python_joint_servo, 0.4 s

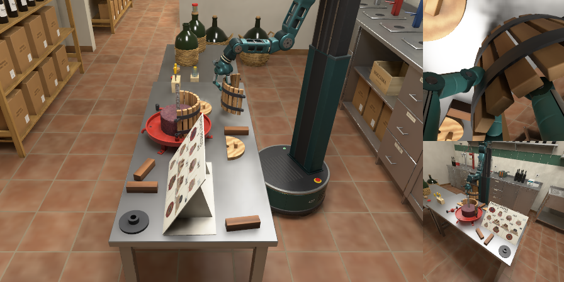R joints 8 13 82 -9 -62 -163, 497 -69 153, -9 4 -100, -92 38 10, 5, tips 0 -20 151, 6 3 149, -5 3 149. Torso joints 829. Base. Camera 1272 1466 982, -34 -75 -57, -91 40 2
arm.servo_j([0.136, 0.230, 1.437, -0.164, -1.086, -2.852])
arm.gripper.move(0.005)
arm.move_thumb(0.000, -0.020, 0.151)
arm.move_index(0.006, 0.003, 0.149)
arm.move_middle(-0.005, 0.003, 0.149)
torso.move(0.829)
base.move(0.000, 0.000, 0.000)

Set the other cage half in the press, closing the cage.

arm.servo_j([0.134, 0.245, 1.452, -0.161, -1.123, -2.856])
arm.gripper.move(0.015)
arm.move_thumb(0.000, 0.003, 0.138)
arm.move_index(-0.019, -0.011, 0.129)
arm.move_middle(0.019, -0.011, 0.128)
